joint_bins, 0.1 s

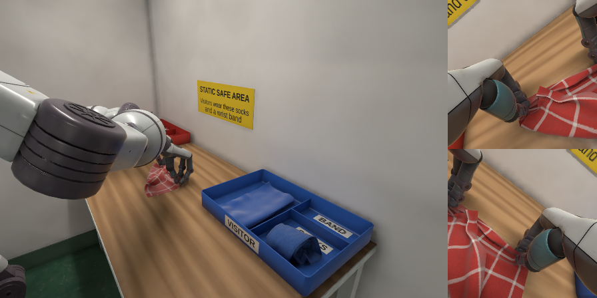R joints 59 40 -82 100 24 -62 70, 661 -101 23, 0 0 -100, 100 7 0, 0, tips 22 48 153, 32 64 155, 5 58 153. L joints 29 22 -35 98 11 -72 33, 675 93 24, 0 0 -100, -100 8 0, 0, tips 20 -49 153, 30 -60 154, 5 -62 154. Torso joints 569. Base. Camera 294 -886 477, 56 75 -36, 80 -59 1

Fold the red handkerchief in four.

129 129 129 130 129 127 127 0 128 128 128 128 128 128 128 128 128 128 128 128 130 129 126 128 0 128 128 128 128 128 128 128 128 128 128 128 128 128
